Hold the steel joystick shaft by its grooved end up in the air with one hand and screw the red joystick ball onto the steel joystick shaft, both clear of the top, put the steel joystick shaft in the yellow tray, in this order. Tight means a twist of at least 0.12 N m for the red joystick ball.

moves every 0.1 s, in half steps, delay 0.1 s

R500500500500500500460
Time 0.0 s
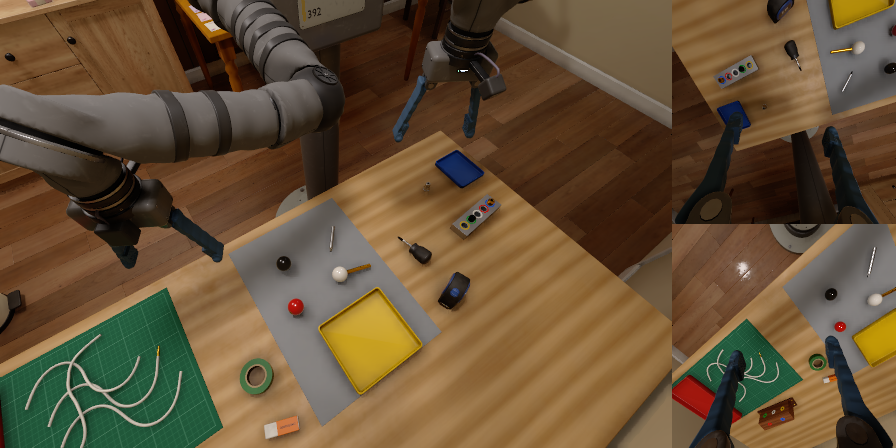C559 R434618303500600500600500509124e490582357 L546609366500600500400500491124e601559427

R507498493492494497460
R516492480483488492460e513490507
R534486459469478487500e517492512
R553478437457472484500e517502514
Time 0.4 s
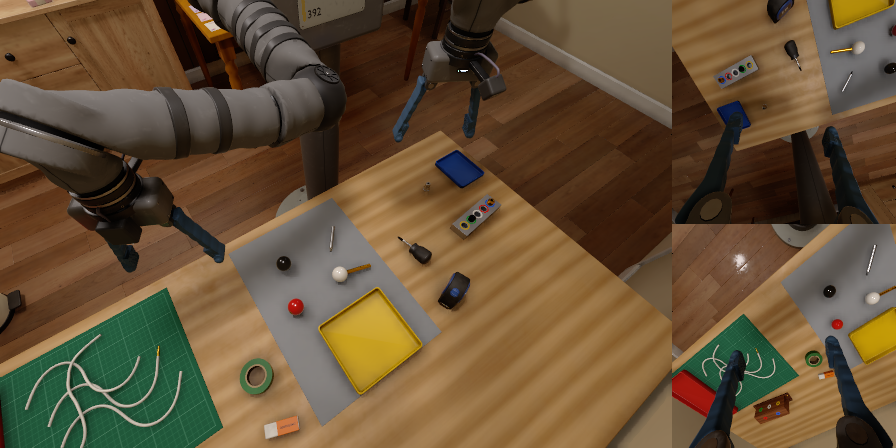C559 R436617300504600491599497515111e492581358 L546609366500600500400500491124e601559427

R569470421449468485460
R578466410445466486460
R580462404443466488460
R585462400443466488460
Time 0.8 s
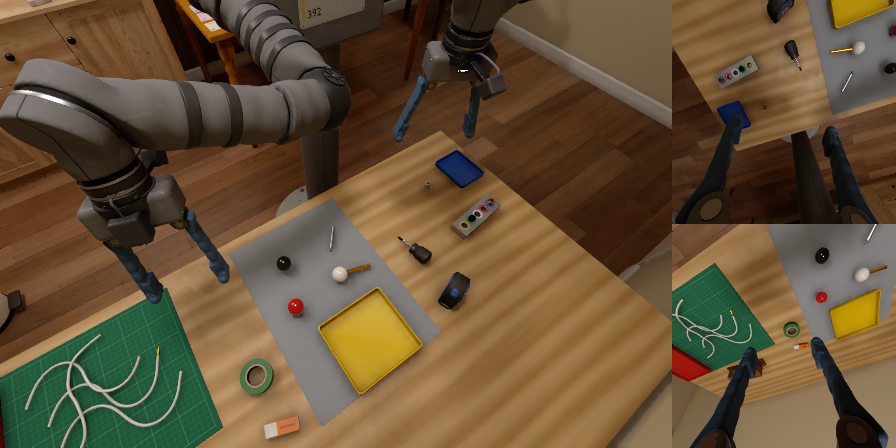C559 R449611286516592464594497535081e493588360 L546609366500600500400500491124e601559427

R585460400441468490460
R587460402439470492466
R587460402436472495500
R586460404436474497500
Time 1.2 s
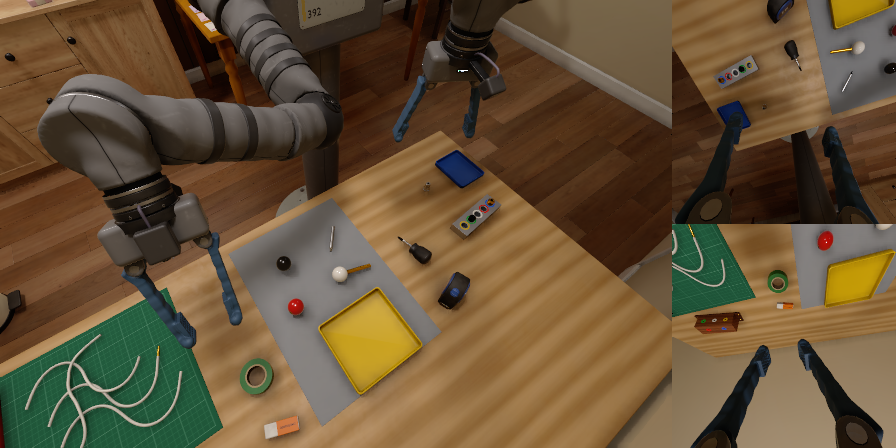C559 R463604268529574439585509551044e490600363 L546608366500600500400500491124e601559427

R582460410436478497500
R573462417438480500500
R560468430442484500500
R546474446447488503500
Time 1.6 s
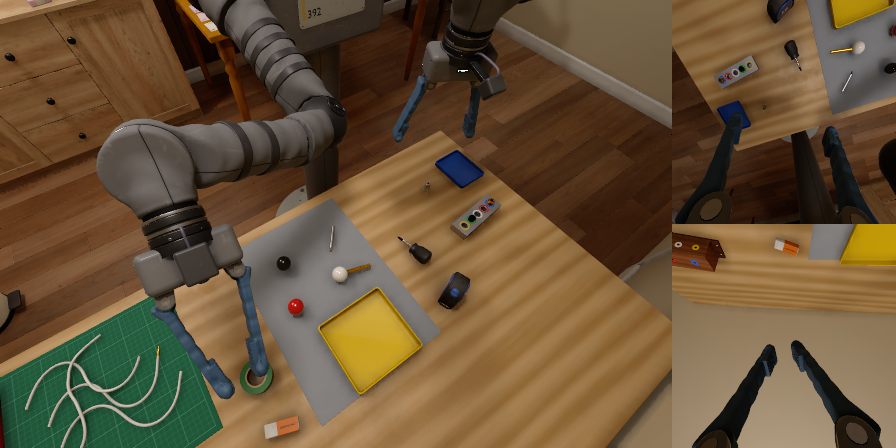C559 R476598254538549422578528556024e493603367 L546609366500600500400500491124e601559427

R528484467462494502500
R514492483
R503498494490500499500
R500500498
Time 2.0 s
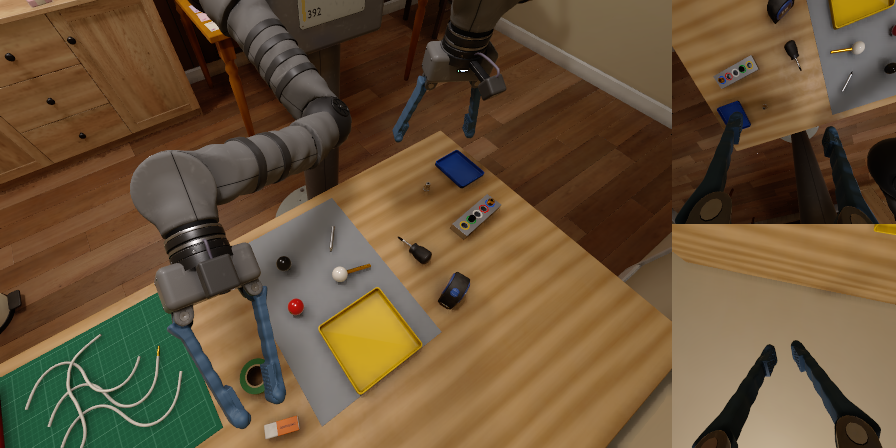C559 R480596249540536416576538553024e494605369 L546608366500600500400500491124e601559427

hold
hold
hold
R498502500502500502500
R496504500501500506500e492506497
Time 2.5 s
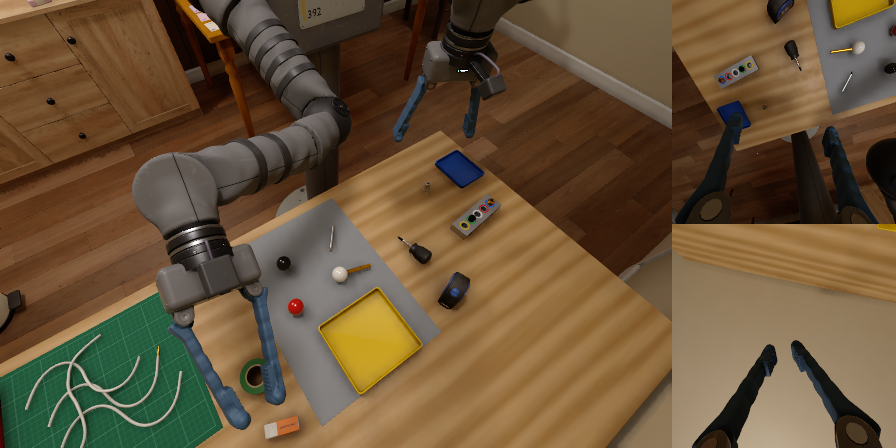C559 R480596249540535416576538552024e494605370 L546609366500600500400500491124e601559427

R492506497503502510500e490508495
R490508495505502515500e488510495
R486510495506504519500e487508493
R481514494507506525500e485508492
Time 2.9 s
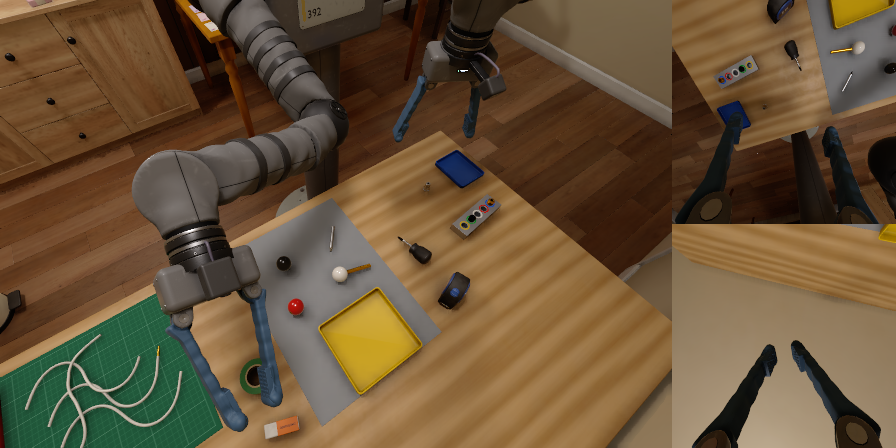C559 R478597249536540416574543552024e493606369 L546609366500600500400500491124e601559427

R477514494509506529500e485508492
R469514493508508535500e481508490
R460514494510510539500e479510488
R454512495510512543500e475512489
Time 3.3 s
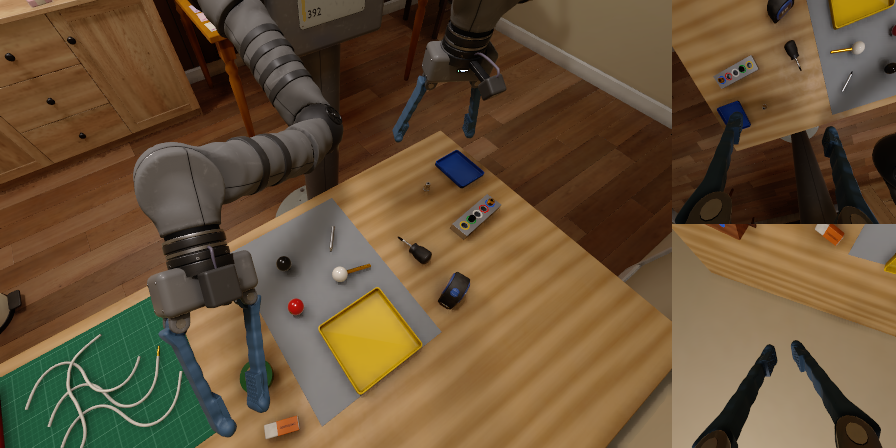C559 R473600247523551417566554552024e489608367 L546609366500600500400500491124e601559427

R448510497511516547500e473514487
R440504498509518553500e471516487
R434496499508520557500e467516487
R427486503508522563500e465516486
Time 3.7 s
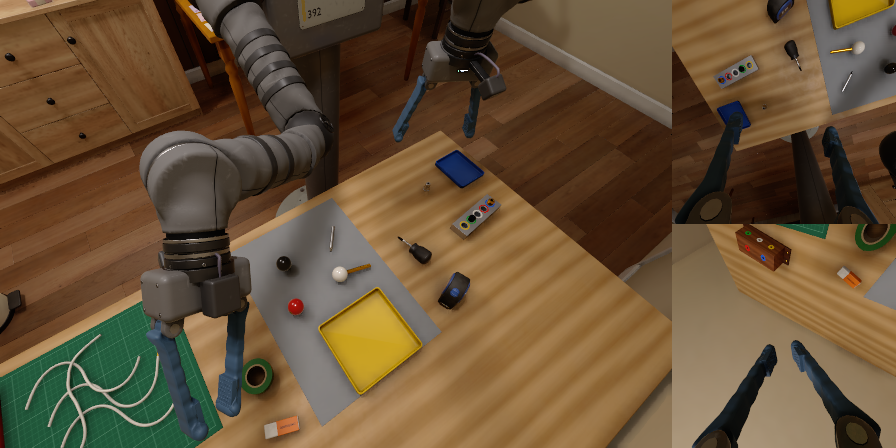C559 R463601247498559419552569550024e484610365 L546609366500600500400500491124e601559427

R421476506507526567500e461516486
R420462512505530573500e461518486
R422446516500532576500e457520488
R427428523496534580500e455522489
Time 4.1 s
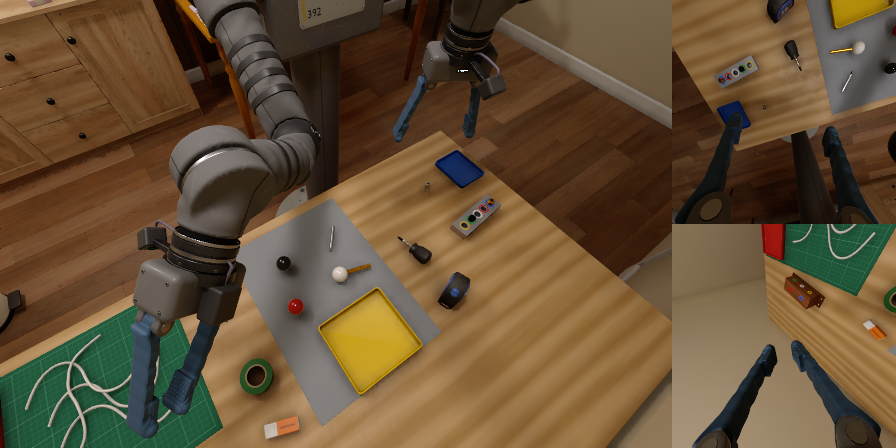C559 R449595249461553425527585545024e478613362 L546609366500600500400500491124e601559427

R437410530491534586500e453522489
R454396537487536589500e449522491
R475382544482536593500e447522490
R503376553478534598500e445522492
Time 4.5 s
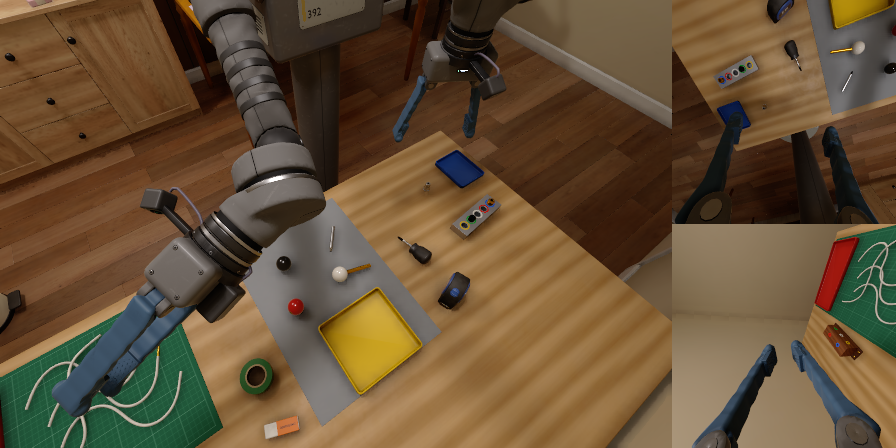C559 R440578255426518435489592538024e469617361 L546609366500600500400500491124e601559427

R536372562471532602500e442524494
R571376572467530605500e438524496
R606388581461526609500e436522495
R629414590456524610500e430524499
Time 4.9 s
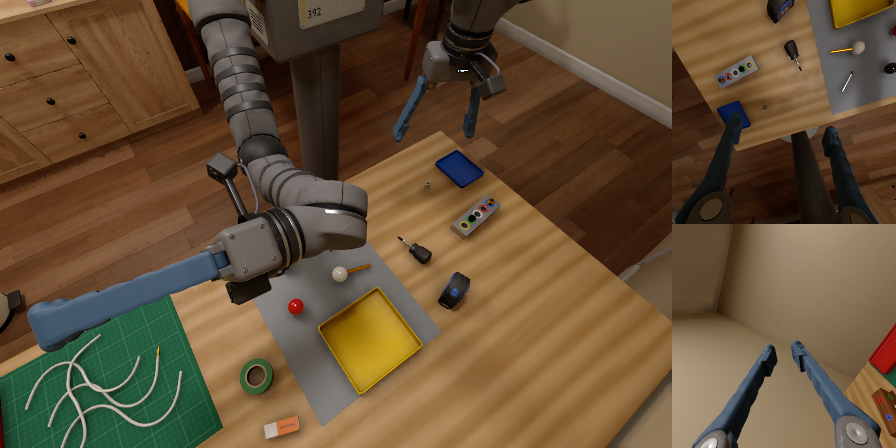C559 R450556266423459451442576529024e459621360 L546609366500600500400500491124e601559427

R633446592454522610500e421526502
R627480590454520612500e409526505
R626502581454522616500e394514499
R622510563453524624500e377488483
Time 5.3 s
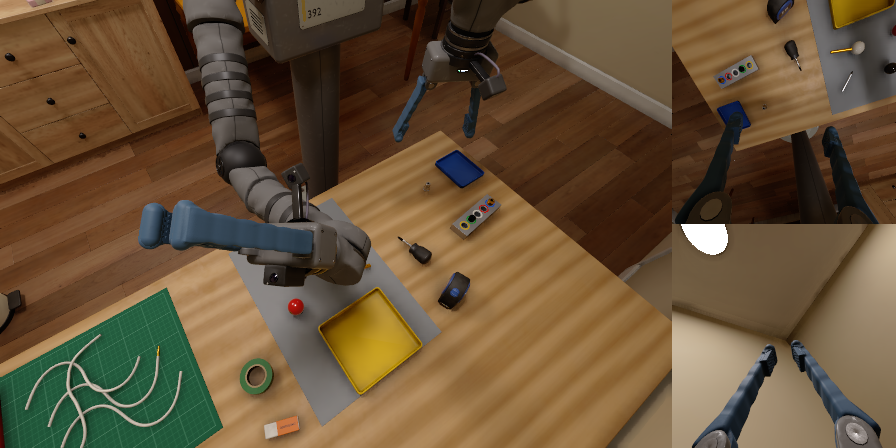C559 R473549282464410477408531524024e445626361 L546609366500600500400500491124e601559427

R615522538452530630500e367458468
R603540519452534634500e361436463
R598550520444534629500e373420463
R595552534437532620500e391414467
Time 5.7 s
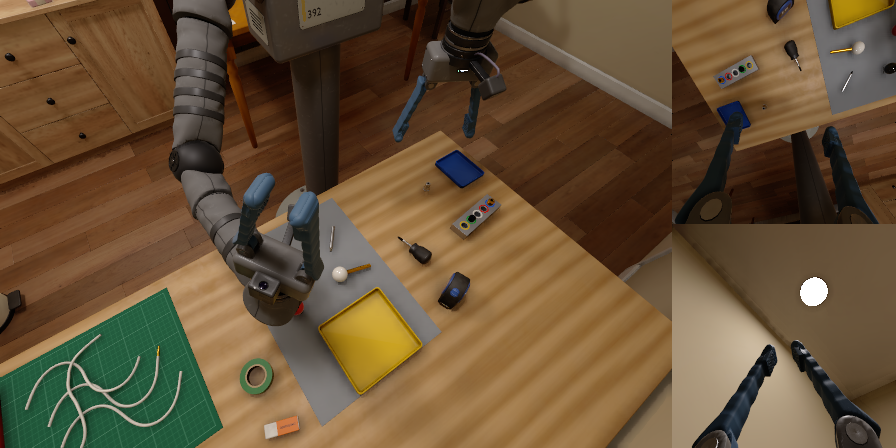C559 R493555288537407504415468542024e423617355 L546609365500600500400500491124e601559427

R586558541430528609500e409410470
R574568542427526601500e424412476
R569568551418520588500e442414478
R573556574406510573500e464418476
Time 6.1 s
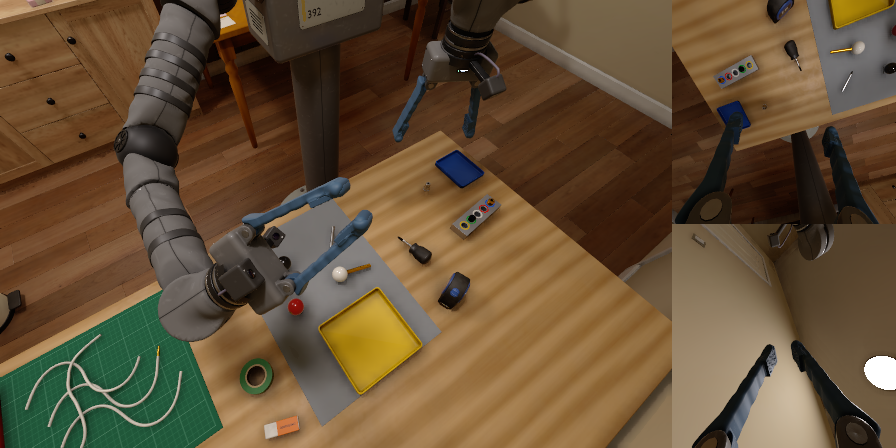C559 R507566296584452525451450571024e409603351 L546609365500600500400500491124e601559427

R573546592397500562500e482422476
R565544591392494553500e490426477
R548548575390490549500e492428481
R531548553389490545500e494430483
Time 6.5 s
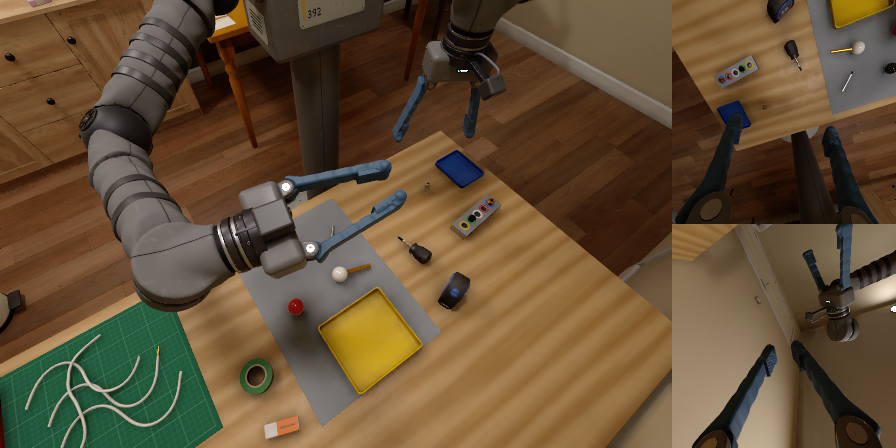C559 R519575311592504540461488591024e407591347 L546609366500600500400500491124e601559427

R515546530391490541500
R503542508396490537500
R493534489400490536500
R487524474402490534500
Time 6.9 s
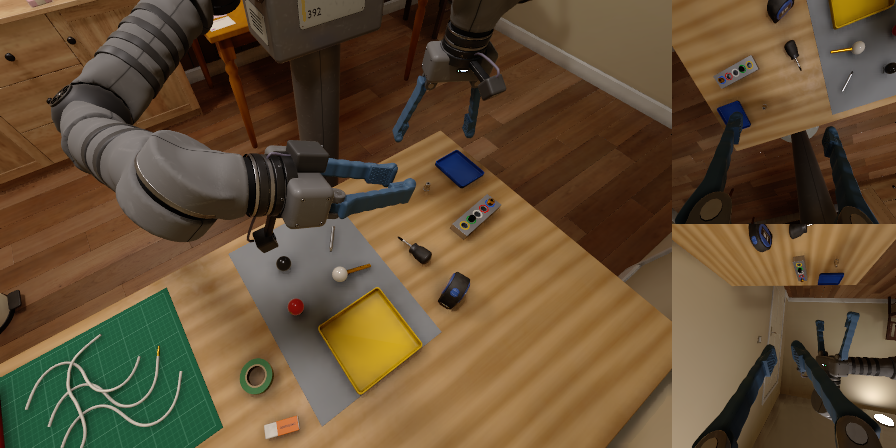C559 R520583314583547528453534581024e405580345 L546609365500600500400500491124e601559427

R479514466406490532500
R479522474414486535500
R479556504431478543500
R481600544454472554500
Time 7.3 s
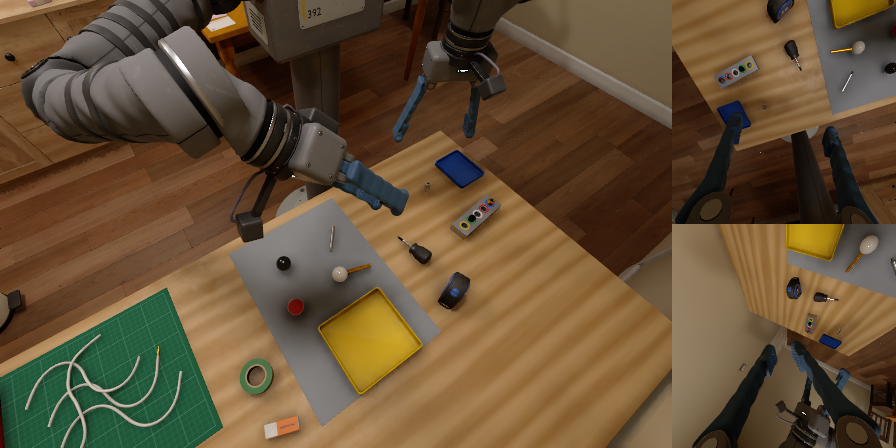C559 R517588310569572503437558552024e404571345 L546608366500600500400500491124e601559427

R479626570474468558500
R472630578484468557500
R462618574490470553500
R455604568491474547500
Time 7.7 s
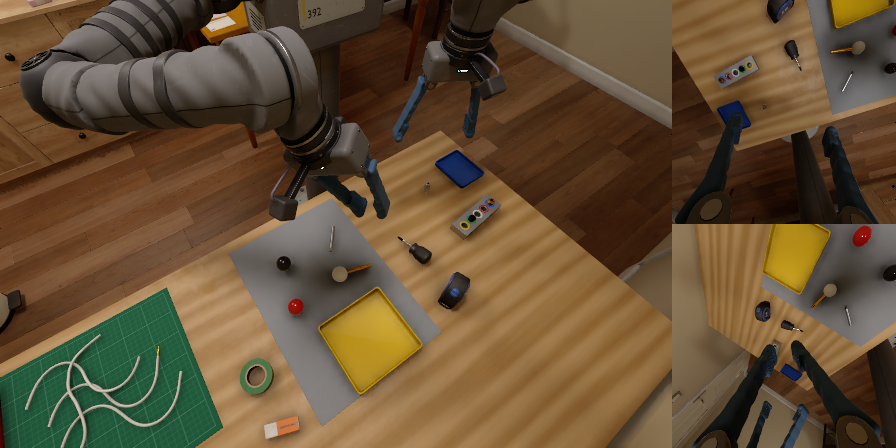C559 R513610322541591502413539530024e408570343 L546609366500600500400500491124e601559427

R454588560493476544500
R454576552494478540500
R455562542494480536500
R458552536495482532500
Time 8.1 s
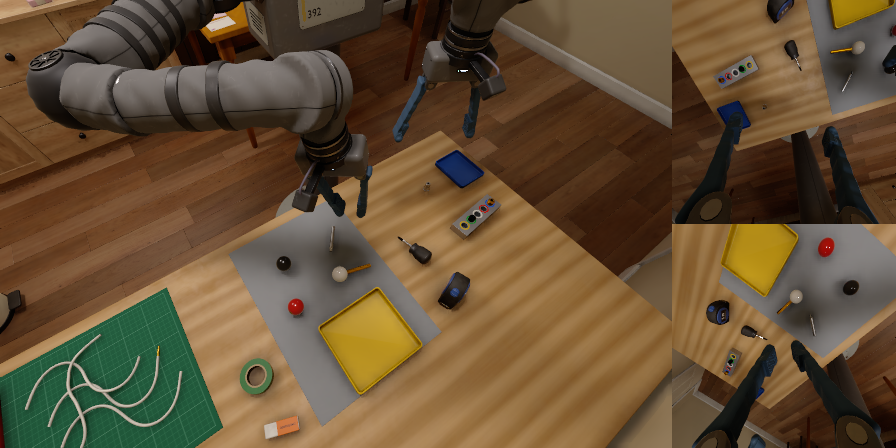C559 R505624332518598502403517517024e411569342 L546609365500600500400500491124e601559427

R461542530495486526500
R467534523496488522500
R472524517496492518500
R480518514499494514500
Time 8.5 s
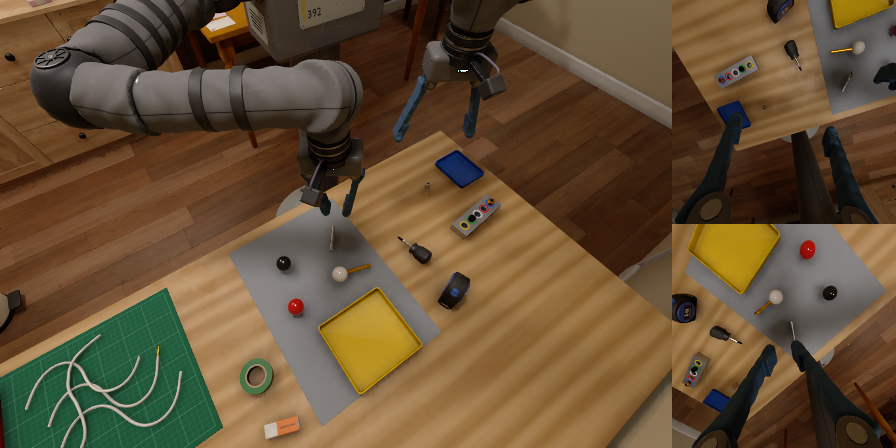C559 R498630336504600500400504509024e413568342 L546608366500600500400500491124e601559427

R487512509499496508500
hold
R498502502500498502500
hold
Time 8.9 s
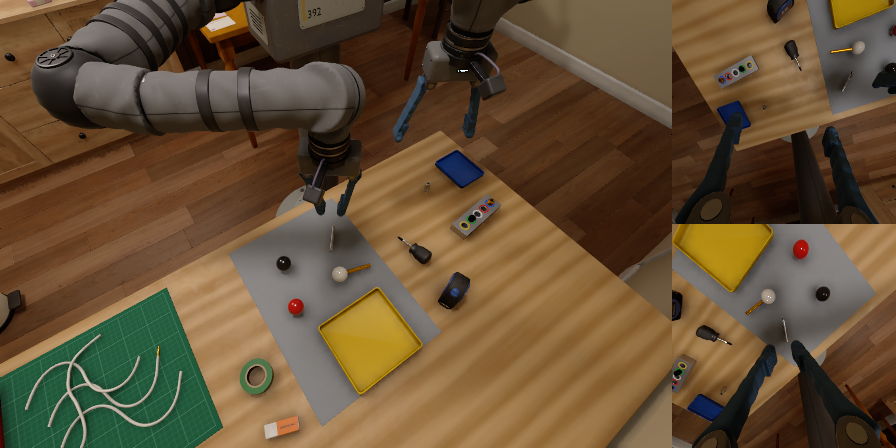C559 R497632337500600500400500507024e413567342 L546609366500600500400500491124e601559427

R500500500
hold
L500500500500500500460
R500518500 L489506489495486506460
R500542500 L475516473490466515460
R498574500 L458528455485446525500
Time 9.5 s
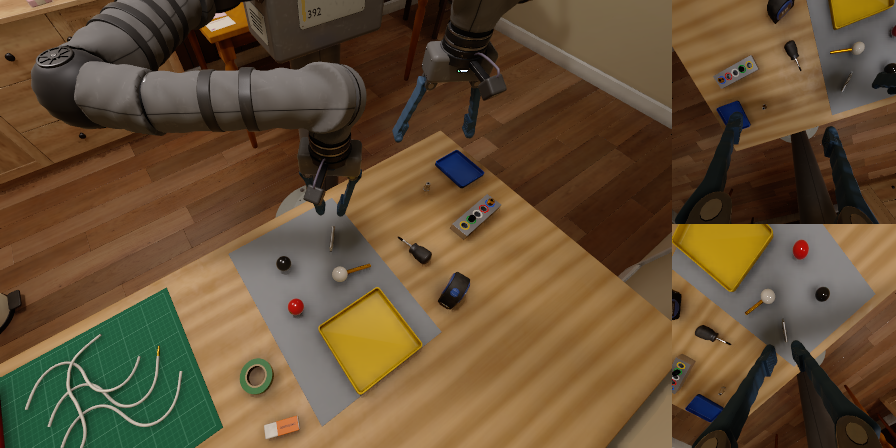C559 R497633337500600500400500506024e413569342 L545609365498600499401498487123e601560427

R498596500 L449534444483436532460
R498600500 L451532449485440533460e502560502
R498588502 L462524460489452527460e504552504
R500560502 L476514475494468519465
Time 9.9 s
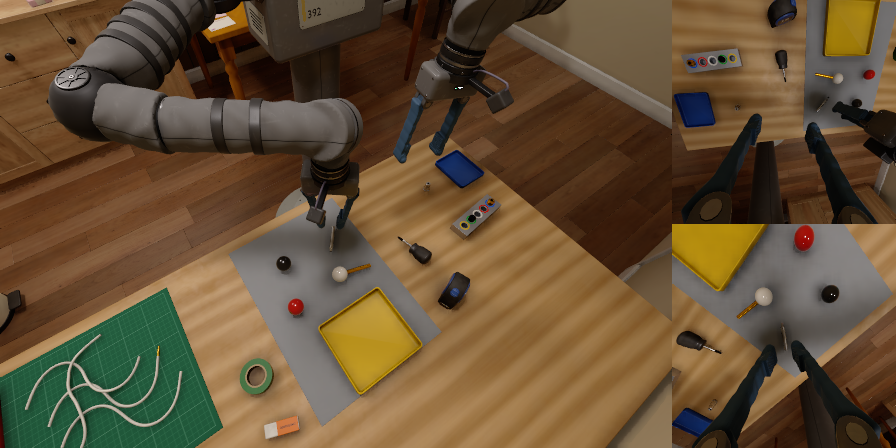C559 R497649337500600500400500507024e414577342 L537614356484598487413480455046e601569426

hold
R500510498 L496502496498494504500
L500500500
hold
